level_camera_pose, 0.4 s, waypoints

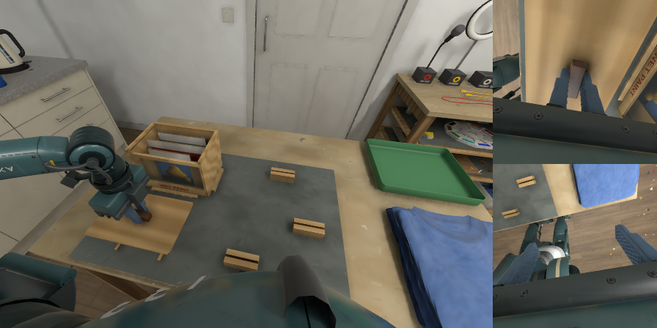R 352 9 101, 0 100 0, 98 0 -22, 110. L -260 425 255, 0 100 0, 22 0 98, 17. Base. Head 13 45. Camera 523, 0 70 71, 100 0 0
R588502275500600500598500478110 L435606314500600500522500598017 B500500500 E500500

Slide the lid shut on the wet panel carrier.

L439587329500600499522500598000 E499500
